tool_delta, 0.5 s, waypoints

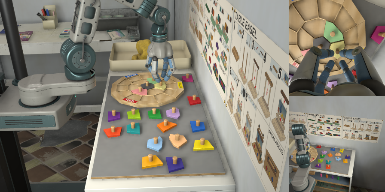R 51 579 1295, 2 100 -1, 88 -2 -47, 28, tips 0 -24 157, 24 0 157, 0 24 158, -23 0 158. Base. Camera 655, -2 46 89, 100 3 0

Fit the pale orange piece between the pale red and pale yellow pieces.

R352600490501499509500t500500500i500500500m500500499r500500500 B500500500
